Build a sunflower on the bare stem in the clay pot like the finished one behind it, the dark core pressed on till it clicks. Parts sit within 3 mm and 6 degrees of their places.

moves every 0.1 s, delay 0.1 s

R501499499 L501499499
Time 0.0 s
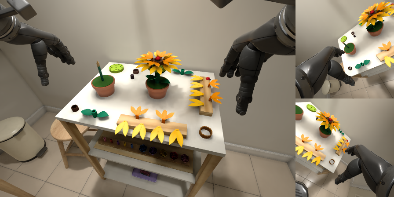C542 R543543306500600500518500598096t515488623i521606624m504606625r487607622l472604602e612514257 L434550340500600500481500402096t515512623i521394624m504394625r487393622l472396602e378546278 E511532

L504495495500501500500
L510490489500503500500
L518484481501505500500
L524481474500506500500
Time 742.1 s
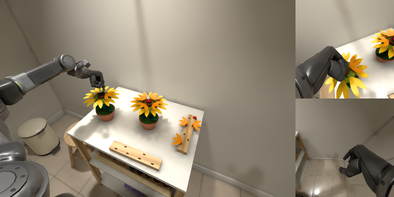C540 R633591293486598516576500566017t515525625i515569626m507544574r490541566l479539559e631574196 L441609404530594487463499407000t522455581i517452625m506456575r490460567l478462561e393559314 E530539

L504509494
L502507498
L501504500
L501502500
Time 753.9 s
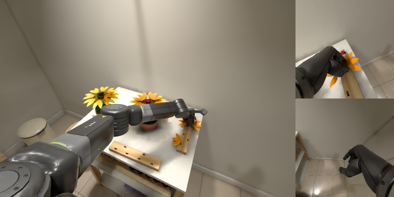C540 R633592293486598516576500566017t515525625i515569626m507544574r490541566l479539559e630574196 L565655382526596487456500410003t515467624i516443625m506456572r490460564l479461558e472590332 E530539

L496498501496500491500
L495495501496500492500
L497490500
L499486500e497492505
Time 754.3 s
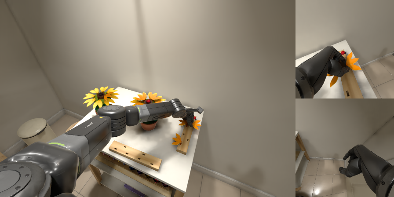C540 R633592293486598516576500566017t515525625i515569626m507544574r490541566l479539559e630574196 L565654382534593483456500410003t515467624i516443625m506456572r490460564l479461558e469591333 E530539

L500481500
L499471499
L497460497500499500500
L495448497500497500500
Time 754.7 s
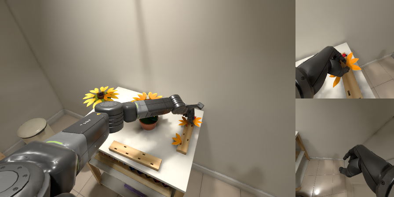C540 R633591293486598516576500566017t515525625i515569626m507544574r490541566l479539559e630574196 L565647382535592483456500410003t515467624i516443625m506456572r490460564l479461558e466588335 E530539

L490444498500495501500e485476511
L485440499500491501500e483472511
L479443499500488501500
L472446500499484500500
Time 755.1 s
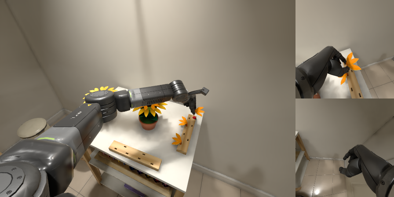C540 R633591293486598516576500566017t515525625i515569626m507544574r490541566l479539559e630574196 L561625381535593486463500407002t515467624i516443625m506456572r490460564l479461558e460578339 E530539

L466451501499481501500
L460456503499479501500
L455461505500479501500
L451467507499479501500e472483500
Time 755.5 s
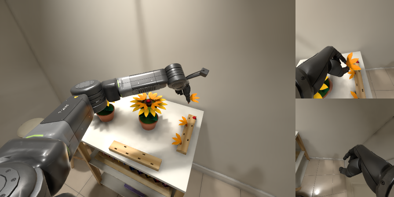C540 R633591293486598516576500566017t515525625i515569626m507544574r490541566l479539559e630574196 L549605382537593495488500401002t515467624i516443625m506456572r490460564l479461558e451570341 E530539

L448471508499479501500e472483499
L446475508499480501500
L445480509499480501500
L443484511499479502500
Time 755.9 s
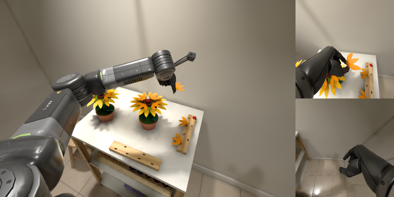C540 R633591293486598516576500566017t515525625i515569626m507544574r490541566l479539559e631574196 L529593386536593505516499401002t515467624i516443625m506456572r490460564l479461558e440564341 E530539

L443488511499479502500
L443491512499479501500e472492492
L442494513499479501500
L442497513499479501500
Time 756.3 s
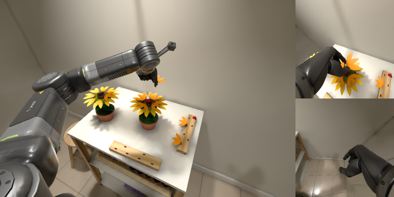C540 R633591293486598516576500566017t515525625i515569626m507544574r490541566l479539559e631574196 L506588391532594514544499410002t515467624i516443625m506456572r490460564l479461558e428562338 E530539

L443499513499480501500
L443502514499480501500
L443504515499479501500
L444507515499479500500e483499491
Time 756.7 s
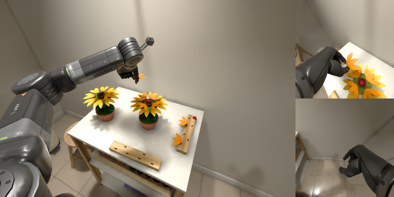C540 R633591293486598516576500566017t515525625i515569626m507544574r490541566l479539559e631574196 L483587397526594521568498427002t515467624i516443625m506456572r490460564l479461558e419561334 E530539

L446510515499480500500e484499491
L450512514500481500500e486498492
L454513513500483501500e489501493
L459514512500487501500
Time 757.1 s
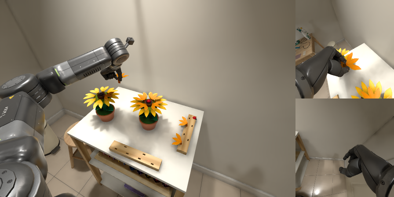C540 R633591293486598516576500566017t515525625i515569626m507544574r490541566l479539559e631574196 L461592404519595527586497449002t515467624i516443625m506456572r490460564l479461558e412560330 E530539

L463516512500491500500
L467520511500495500500
L470523510
L476524507500499501500
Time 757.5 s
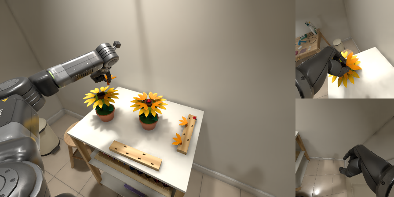C540 R633591293486598516576500566017t515525625i515569626m507544574r490541566l479539559e631574196 L445599409515595529592497462002t515467624i516443625m506456572r490460564l479461558e408562327 E530539

L483521505
L490517503
L494514501
L498508500
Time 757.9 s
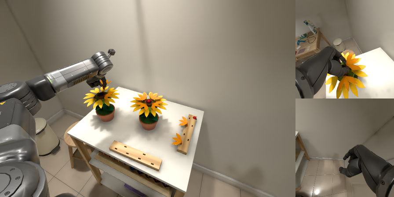C540 R633591293486598516576500566017t515525625i515569626m507544574r490541566l479539559e631574196 L438608412514595529593498462002t515467624i516443625m506456572r490460564l479461558e406564325 E530539

hold
hold
hold
hold
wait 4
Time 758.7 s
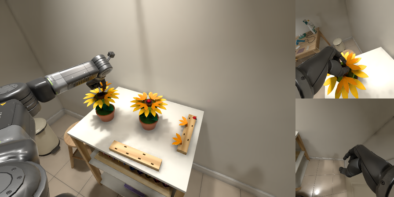C540 R633591293486598516576500566017t515525625i515569626m507544574r490541566l479539559e631574196 L437610412514595529593498462002t515467624i516443625m506456572r490460564l479461558e406564325 E530539

hold
hold
L501498499
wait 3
L501500499500499499500
L501502499499499499500
L500504499
